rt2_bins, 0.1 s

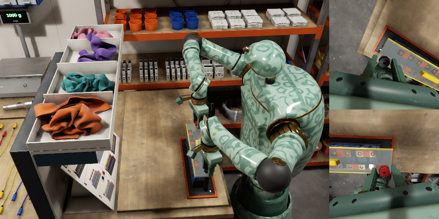R 363 -52 149, 0 0 -100, 26 -96 0, 36. L 362 227 148, 0 0 -100, 28 -96 0, 36. Base. Camera 558 1042 1077, -3 -79 -61, -100 6 -2

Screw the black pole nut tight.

0 128 128 128 128 128 129 210 128 128 128 128 128 138 210 128 128 128
